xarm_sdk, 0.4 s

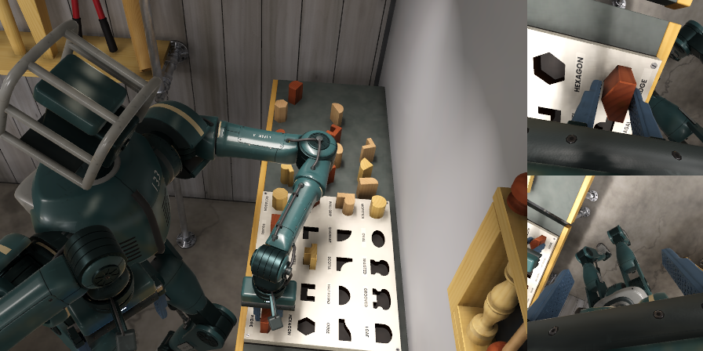R 290 -218 367, 0 0 -100, -35 -94 0, 110. L 385 56 58, 0 0 -100, -91 -42 0, 34. Base. Camera 649 -426 1124, -34 58 -74, 86 51 1
right.set_servo_cartesian([290.2, -218.5, 367.3, 179.9, 0.0, -20.2])
right.set_gripper_position(850)
left.set_servo_cartesian([384.8, 56.3, 58.2, 179.8, -0.1, -65.0])
left.set_gripper_position(263)
base.move(0.0, 0.0, 0.0)

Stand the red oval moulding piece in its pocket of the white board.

right.set_servo_cartesian([290.3, -218.4, 367.2, 179.9, 0.0, -20.2])
left.set_servo_cartesian([384.3, 57.1, 68.5, 179.8, -0.1, -65.0])
left.set_gripper_position(308)
base.move(-0.1, 0.2, 0.0)
